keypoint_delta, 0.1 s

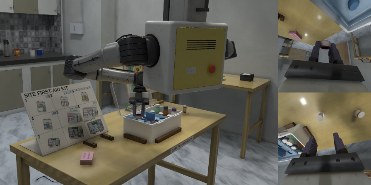R 221 410 1802, 0 100 0, 72 0 69, 50. L 11 426 1348, -4 88 -48, 99 -3 -13, 28. Base. Camera 588, 1 23 97, 100 -3 0

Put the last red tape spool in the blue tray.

R500500500 L540521536450501502506499501 B500500500
